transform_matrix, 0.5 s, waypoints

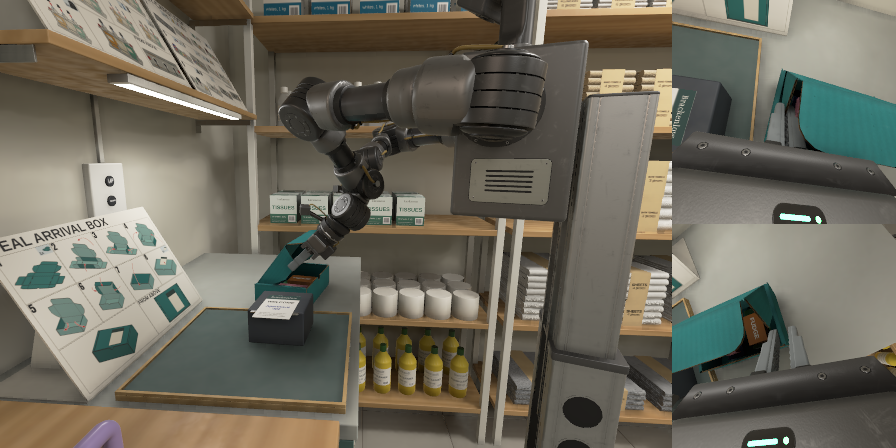R 525 -167 148, 60 10 -80, 5 -100 -8, 14. L 523 55 123, 70 12 -70, 20 -98 3, 2. Base. Camera 67 820 396, 40 -90 -18, -91 -41 1
right matrix: 0.800 0.049 0.598 0.525 -0.011 -0.995 0.096 -0.167 0.599 -0.084 -0.796 0.148; gripper: 0.014
left matrix: 0.681 0.202 0.704 0.523 0.164 -0.979 0.122 0.055 0.713 0.032 -0.700 0.123; gripper: 0.002
base: 0.000 0.000 0.000

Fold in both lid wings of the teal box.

right matrix: 0.702 -0.665 0.253 0.552 -0.694 -0.719 0.038 -0.178 0.156 -0.202 -0.967 0.218; gripper: 0.054
left matrix: 0.699 0.204 0.686 0.523 0.170 -0.978 0.118 0.055 0.695 0.034 -0.718 0.121; gripper: 0.000
